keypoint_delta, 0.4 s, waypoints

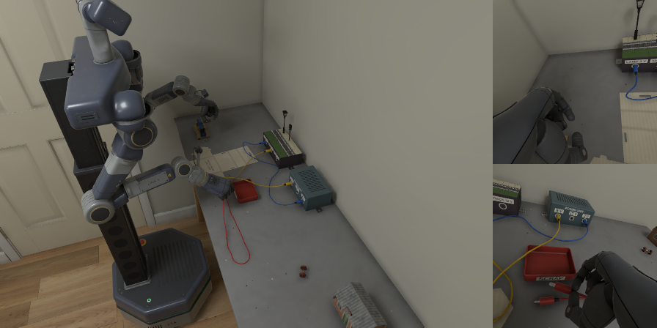R -98 966 951, 13 95 28, 98 -7 -21, 0, tips 17 36 106, 20 52 108, 6 45 63, -10 43 56, -22 42 51. L -173 881 1340, 15 96 -22, -59 -9 -80, 10, tips 18 -29 106, 18 -65 107, 7 -43 75, -10 -40 66, -21 -39 60. Base. Camera 1020, -1 65 76, 100 1 0

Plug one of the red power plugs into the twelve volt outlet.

R571492504530500492520501473t501508496i501493496m500500500r500500500l501499500 L501500500497500496503501503t500501500i500500500m500500500l499500499 B500500500
